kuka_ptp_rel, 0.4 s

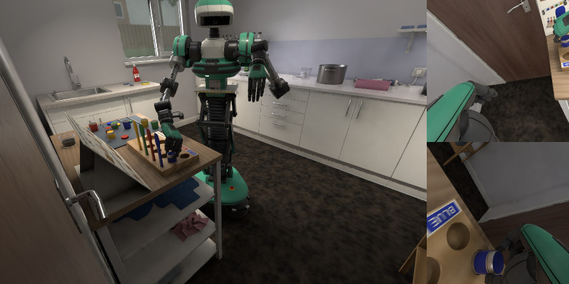R joints 48 5 -34 51 37 -49 -52, 665 -53 919, 37 -19 -91, 46 89 0, 20, tips 15 22 124, 16 70 125, 6 45 63, -10 43 56, -22 42 51. L joints 19 40 0 132 39 -104 27, 420 267 1128, 0 0 -100, -100 0 0, 96, tips 15 12 123, 21 -106 124, 4 -106 125, -13 -107 122, -28 -104 102. Torso joints 376. Base. Camera 1315 304 1347, -86 -22 -46, -23 97 -3

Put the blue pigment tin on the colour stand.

R: PTP_REL {A1 -0.10, A2 -0.55, A3 -0.04, A4 -1.97, A5 0.35, A6 1.61, A7 -1.05}
R: GRIP(5.1)
